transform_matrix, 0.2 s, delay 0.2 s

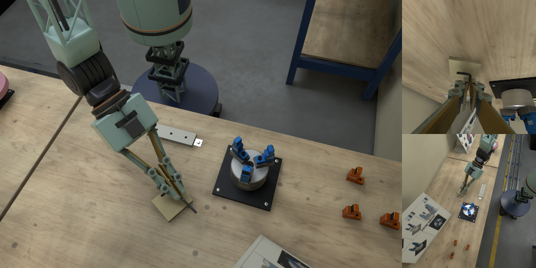R 386 -746 56, 63 -33 -70, 46 89 0, 5. Camera 582 -992 778, -22 48 -85, 95 32 -6
matrix: -0.622 0.462 0.632 0.386 0.325 0.887 -0.329 -0.746 -0.713 0.000 -0.702 0.056; gripper: 0.005

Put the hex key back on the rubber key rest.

matrix: -0.626 0.462 0.628 0.386 0.324 0.887 -0.329 -0.746 -0.709 -0.002 -0.705 0.050; gripper: 0.000
